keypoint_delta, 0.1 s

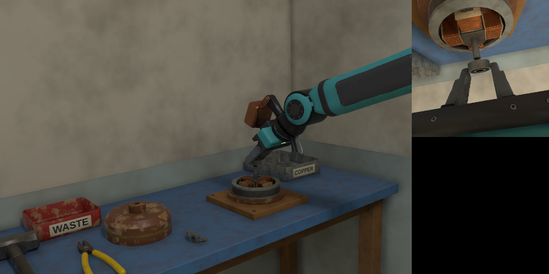R 124 277 1135, -49 66 57, -76 0 -65, 34. Base. Camera 405, -1 19 98, 100 4 0

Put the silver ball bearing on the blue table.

R495484486470501475522501518 B500500500
